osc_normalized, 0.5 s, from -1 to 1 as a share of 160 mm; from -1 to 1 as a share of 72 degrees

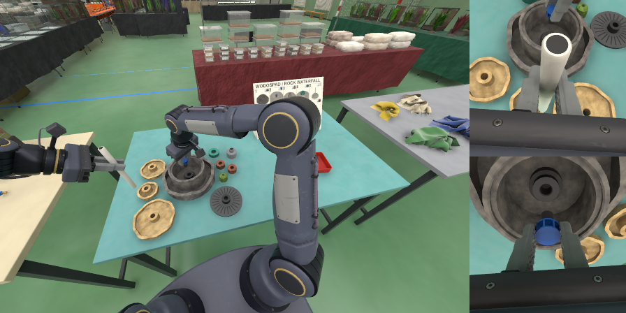R 516 8 130, 22 15 -96, -57 82 0, 25. L 477 194 225, 19 -74 -64, -97 -25 0, 15. Base. Head -21 47. Camera 47 -28 607, 63 -25 -73, -37 -93 0

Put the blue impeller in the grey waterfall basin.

[-0.003, -0.003, -0.336, 0.000, 0.000, 0.000, 0.68, 0.000, 0.000, 0.000, 0.000, 0.000, 0.000, 0.97, 0.000, 0.000, 0.000, 0.000, 0.000]
